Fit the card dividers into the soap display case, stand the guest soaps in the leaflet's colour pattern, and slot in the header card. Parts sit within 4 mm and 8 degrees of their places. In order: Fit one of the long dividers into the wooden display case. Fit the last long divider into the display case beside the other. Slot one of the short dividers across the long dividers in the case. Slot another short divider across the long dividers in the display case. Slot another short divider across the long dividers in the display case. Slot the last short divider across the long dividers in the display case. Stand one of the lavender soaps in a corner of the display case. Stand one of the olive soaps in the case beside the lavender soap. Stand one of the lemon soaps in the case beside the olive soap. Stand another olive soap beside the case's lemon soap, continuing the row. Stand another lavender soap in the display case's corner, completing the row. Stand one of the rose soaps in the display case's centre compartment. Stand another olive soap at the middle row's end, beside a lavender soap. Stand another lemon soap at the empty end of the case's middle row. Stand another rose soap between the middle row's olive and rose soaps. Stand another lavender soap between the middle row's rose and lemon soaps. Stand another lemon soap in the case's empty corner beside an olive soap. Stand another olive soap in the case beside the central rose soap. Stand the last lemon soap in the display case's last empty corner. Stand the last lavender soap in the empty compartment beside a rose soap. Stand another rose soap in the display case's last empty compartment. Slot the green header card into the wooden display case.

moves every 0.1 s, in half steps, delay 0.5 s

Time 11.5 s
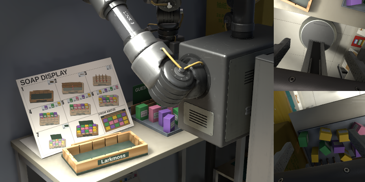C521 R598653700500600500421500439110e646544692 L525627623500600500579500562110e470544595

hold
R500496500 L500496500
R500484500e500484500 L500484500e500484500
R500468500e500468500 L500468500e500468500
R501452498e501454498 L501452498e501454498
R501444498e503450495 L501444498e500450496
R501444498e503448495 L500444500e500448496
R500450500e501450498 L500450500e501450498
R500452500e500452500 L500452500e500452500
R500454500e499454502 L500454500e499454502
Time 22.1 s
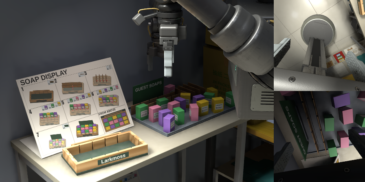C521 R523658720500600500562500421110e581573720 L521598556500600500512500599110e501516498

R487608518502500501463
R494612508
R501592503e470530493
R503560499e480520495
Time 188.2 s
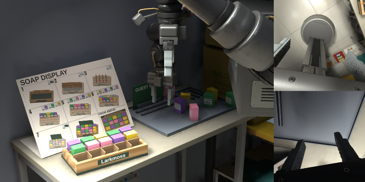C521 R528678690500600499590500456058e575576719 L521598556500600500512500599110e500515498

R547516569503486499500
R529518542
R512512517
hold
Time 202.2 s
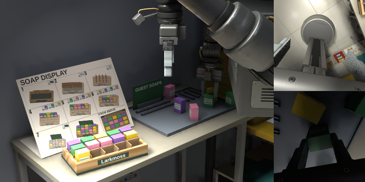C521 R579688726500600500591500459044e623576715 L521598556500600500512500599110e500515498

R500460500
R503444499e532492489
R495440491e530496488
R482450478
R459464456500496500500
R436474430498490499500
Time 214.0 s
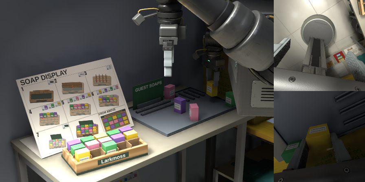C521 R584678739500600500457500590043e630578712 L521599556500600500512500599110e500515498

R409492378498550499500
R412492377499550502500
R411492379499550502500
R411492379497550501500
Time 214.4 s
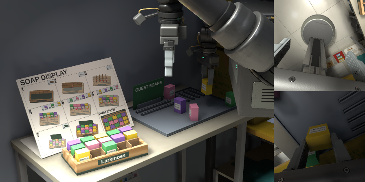C521 R574672726500600500468499595043e628578713 L521598556500600500512500599110e500515498

R410492380498550499500
R410492380498550499500e320492488
R410492380500550500500e313488469
R411490383500552500500e317486451
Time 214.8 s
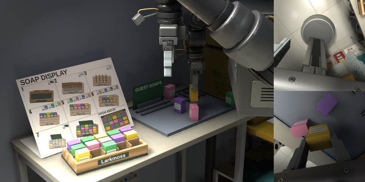C521 R557671703500600501499499600043e609577719 L521598556500600500512500599110e500515498

R413490379498552499500
R414490382498550499500
R412490381500550500500
R410492380500550500500
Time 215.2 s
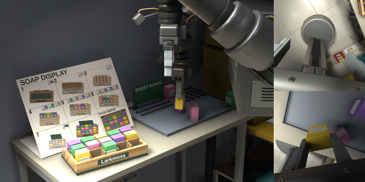C521 R540670680500600500531500595043e578576720 L521598556500600500512500599110e500515498

R409494380499550502500e376494393
R413498384499544502500e394494392
R420500394499536502500
R438508416500524500500
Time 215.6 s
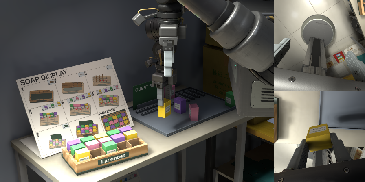C521 R523668657500600500561500580043e544574708 L521598556500600500512500599110e500515498

R460514444
R478514472
R491508491
hold
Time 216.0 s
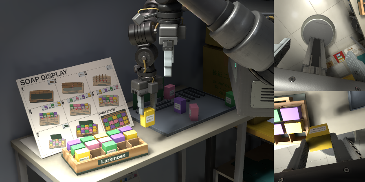C521 R506667635500600500583500556043e519573688 L521598556500600500512500599110e500515498

hold
hold
R500510500
R499524502
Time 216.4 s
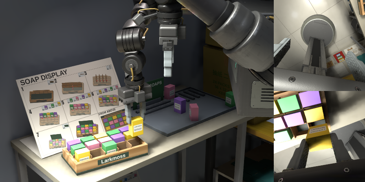C521 R496669622501600500588499547043e510576675 L521598556500600500512500599110e500515498

R499546502
R499558502
R500562500
R500554500
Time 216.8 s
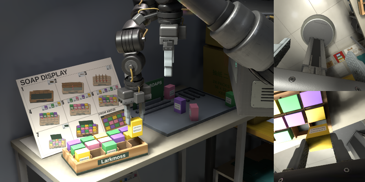C521 R496670622500600500588500547043e510576675 L521598556500600500512500599110e500515498

R500542500
R500530500
R500516500
hold
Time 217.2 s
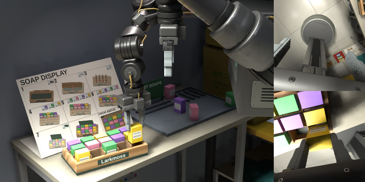C521 R496679622501600500588500547043e510584674 L521598556500600500512500599110e500515498

hold
hold
R500500500500500500510
R500500500500500500508
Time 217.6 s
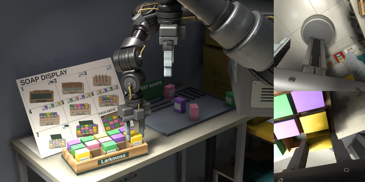C521 R496686622500600500588500547043e510588674 L521598556500600500512500599110e500515498

hold
hold
R501492498
R501478498
R506462507e501466512
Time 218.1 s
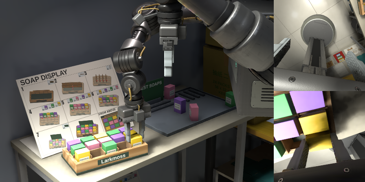C521 R496687622500600500588500547043e511589674 L521598556500600500512500599110e500515498

R512452521
R529454551500498500500
R546464581500496500500
R561478610500494500500
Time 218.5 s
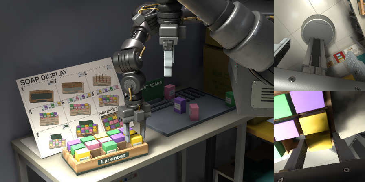C521 R496686622500600500588500547051e510588674 L521598556500600500512500599110e500515498

R570492624498492499500
R572500629500490500500e613486607
R574504630501490498500
R572504629501490498500
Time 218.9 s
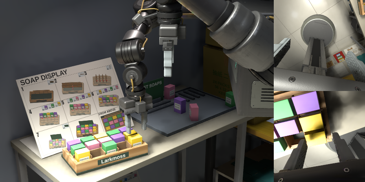C521 R499678628500600500588500548051e516581683 L521599556500600500512500599110e500515498

R571506626500490500500
R573506632502490501500
R575506632502490501500
R574506630500490500500
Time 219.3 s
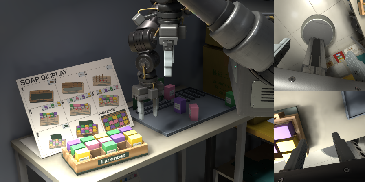C521 R510676648500600499585501552051e531579699 L521598556500600500512500599110e500515498

R573506632500490500500
R569508625502492501500
R563514616503492499500
R550518592
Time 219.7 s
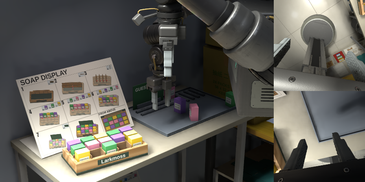C521 R526677677500600500581500558051e566578717 L521598556500600500512500599110e500515498

R533520562
R518518533
hold
hold
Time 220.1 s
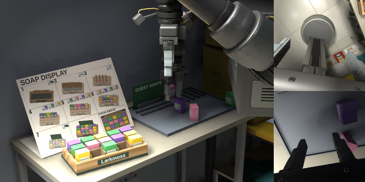C521 R538678698500600499578501563051e586577720 L521598556500600500512500599110e500515498

hold
hold
R497504501500500500495
R496508500500502500500
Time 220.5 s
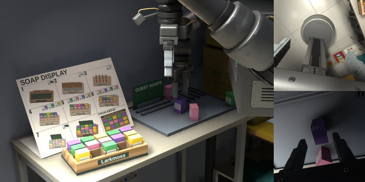C521 R546682712500600500576500564051e595578720 L521598556500600500512500599110e500515498

R497512501
R500516500
R500518500
R500516500
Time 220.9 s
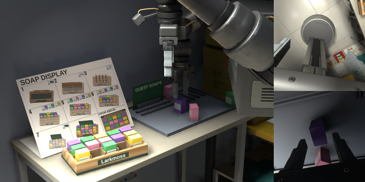C521 R546682712500600500577500564051e595578720 L521598556500600500512500599110e500515498

hold
R500502500499502502497
hold
R501500498500500500500
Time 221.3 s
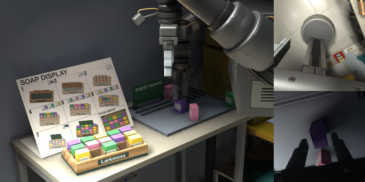C521 R545684712500600500577500564046e593578720 L521598556500600500512500599110e500515498

hold
hold
hold
R500498500500500500495
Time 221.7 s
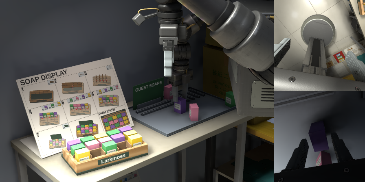C521 R545687712500600500577500563043e593578720 L521598556500600500512500599110e500515498

hold
hold
R500500500500500500495
hold
R500500500500500500495
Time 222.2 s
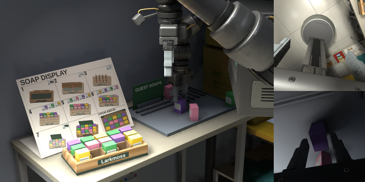C521 R545687712500600500577500564043e592578720 L521598556500600500512500599110e500515498

hold
R500500500500500500495
hold
hold
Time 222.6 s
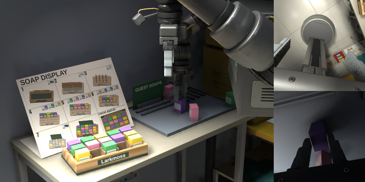C521 R545686712500600500577500564033e592578720 L521598556500600500512500599110e500515498

R500492500
R500476500
R499458497
R499442497
R493440488
R481448471500498500500
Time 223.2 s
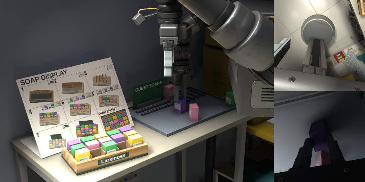C521 R545686712500600500577500564029e592578720 L521598556500600500512500599110e500515498

R458464445500490500500
R435474417500476500500e418494501
R417480395500464500500e383492496
R410486382500456500500e360488487
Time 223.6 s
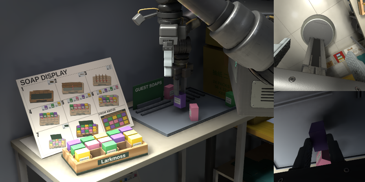C521 R545678712500600500577500563029e596577720 L521598556500600500512500599110e500515498

R407490379500452500500
R409490380500452500500
R409490378498450499500
R409490378498450499500
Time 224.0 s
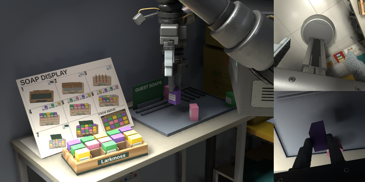C521 R536671701500600500571500571029e590576721 L521598556500600500512500599110e500514498

R407490379500450500500e357490424
R408490377500452500500e363490411
R407490379500452500500e374488405
R407490379499452502500e388494399
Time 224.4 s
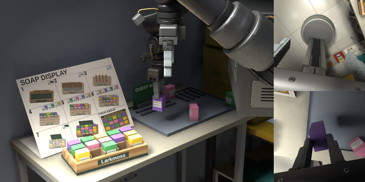C521 R516669675500600500542500591029e555574714 L521598556500600500512500599110e500514498

R409490380499450502500e398492392
R409490380499450502500e407490383
R409492380500450500500
R407492379502452501500
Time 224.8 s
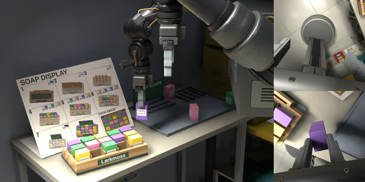C521 R501668655501600500514500599029e535573702 L521598556500600500512500599110e500515498

R413496384501456503500
R416500392499464502500
R434508416499476502500
R457514446
